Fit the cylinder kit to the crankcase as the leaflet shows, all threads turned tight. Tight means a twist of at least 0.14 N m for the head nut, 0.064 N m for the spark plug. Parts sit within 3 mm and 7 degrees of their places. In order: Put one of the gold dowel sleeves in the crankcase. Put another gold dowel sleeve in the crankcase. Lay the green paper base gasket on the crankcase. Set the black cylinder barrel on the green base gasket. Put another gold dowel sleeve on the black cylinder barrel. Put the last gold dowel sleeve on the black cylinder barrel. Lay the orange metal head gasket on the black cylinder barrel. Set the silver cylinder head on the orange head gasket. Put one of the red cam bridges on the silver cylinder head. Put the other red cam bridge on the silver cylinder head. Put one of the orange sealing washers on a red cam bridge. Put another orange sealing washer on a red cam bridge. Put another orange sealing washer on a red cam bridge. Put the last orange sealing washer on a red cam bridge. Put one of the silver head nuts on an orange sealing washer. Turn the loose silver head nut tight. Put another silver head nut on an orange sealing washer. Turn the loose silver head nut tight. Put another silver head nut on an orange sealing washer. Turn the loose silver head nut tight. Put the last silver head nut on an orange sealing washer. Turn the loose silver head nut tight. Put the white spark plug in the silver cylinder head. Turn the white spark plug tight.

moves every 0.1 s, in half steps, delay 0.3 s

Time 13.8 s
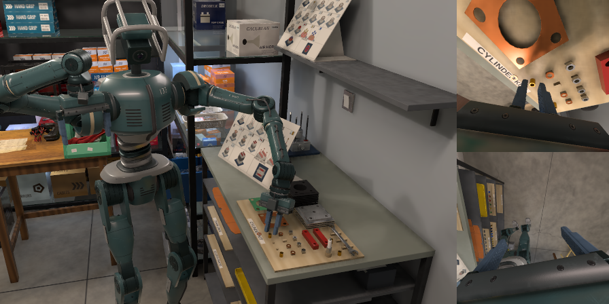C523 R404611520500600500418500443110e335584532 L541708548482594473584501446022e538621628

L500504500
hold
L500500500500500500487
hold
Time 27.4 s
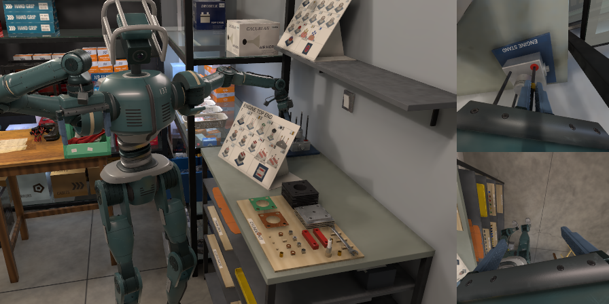C523 R404611520500600501418500443110e335584532 L582682755532595493523499597011e498615730

L500526502
L500518502
L500518502
L502516502
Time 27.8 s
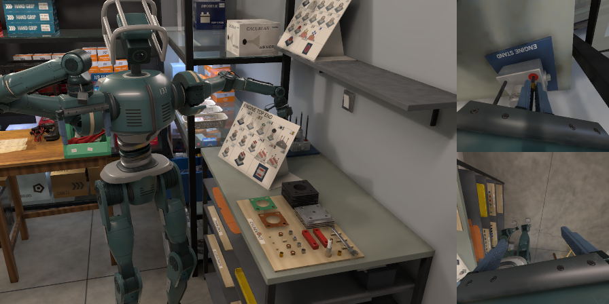C523 R404611520500600501418500443110e335584532 L582691755531595493523500597011e500619729

L500510502
hold
hold
hold
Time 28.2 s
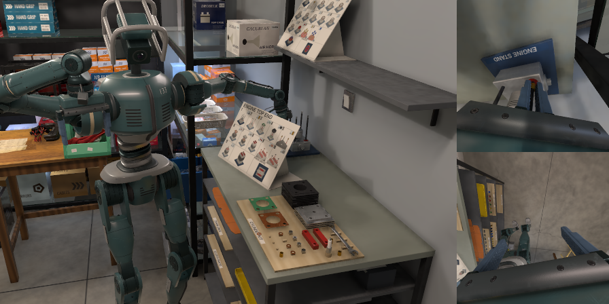C523 R404611520500600501418500443110e335584532 L582694755531595493523500597011e500621729

hold
L500500502500500498509
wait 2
L502500498
L498488500
